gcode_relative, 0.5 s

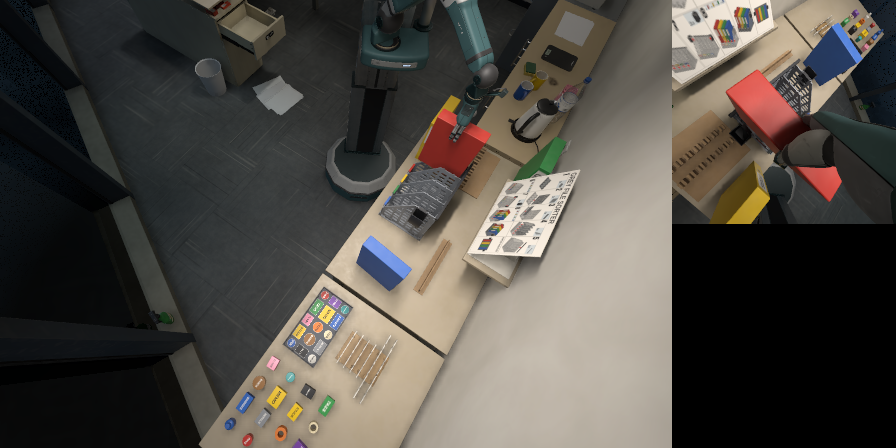R 475 327 1291, -53 28 -80, 71 -36 -60, 67, tips 18 53 120, 25 136 105, 5 133 118. Base. Camera 1364 -154 2286, -37 0 -93, -8 100 3

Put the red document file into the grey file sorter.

G91 G1 X1.3 Y3.1 Z-85.7 A0.0 B0.0 C0.0 S52.0
